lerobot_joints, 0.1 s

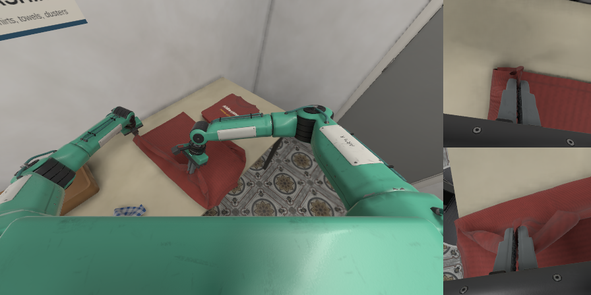R joints 73 7 -101 92 92 -62 -53, 428 142 950, -29 30 -91, 72 70 0, 4. L joints 48 45 -56 61 45 -67 61, 716 528 869, 26 26 -93, 70 -72 0, 3. Torso joints 780. Base. Head 0 55. Camera 129 3 1560, 57 0 -82, 0 -100 0
{"right_j1.pos": 73.4, "right_j2.pos": 7.5, "right_j3.pos": -100.5, "right_j4.pos": 92.1, "right_j5.pos": 92.1, "right_j6.pos": -62.3, "right_j7.pos": -53.0, "right_grip.pos": 4, "left_j1.pos": 48.3, "left_j2.pos": 44.5, "left_j3.pos": -56.1, "left_j4.pos": 60.9, "left_j5.pos": 44.6, "left_j6.pos": -66.5, "left_j7.pos": 60.6, "left_grip.pos": 3, "t1.pos": 779.7, "forward.pos": 0.0, "left.pos": 0.0, "turn_left.pos": 0.0, "pan.pos": 0.1, "tilt.pos": 54.9}

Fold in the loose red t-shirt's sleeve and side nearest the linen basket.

{"right_j1.pos": 72.5, "right_j2.pos": 9.8, "right_j3.pos": -100.2, "right_j4.pos": 90.1, "right_j5.pos": 92.9, "right_j6.pos": -62.7, "right_j7.pos": -57.6, "right_grip.pos": 6, "left_j1.pos": 49.1, "left_j2.pos": 42.7, "left_j3.pos": -56.3, "left_j4.pos": 58.7, "left_j5.pos": 43.9, "left_j6.pos": -66.2, "left_j7.pos": 60.4, "left_grip.pos": 0, "t1.pos": 779.6, "forward.pos": 0.0, "left.pos": -0.1, "turn_left.pos": 0.0, "pan.pos": 0.1, "tilt.pos": 54.8}
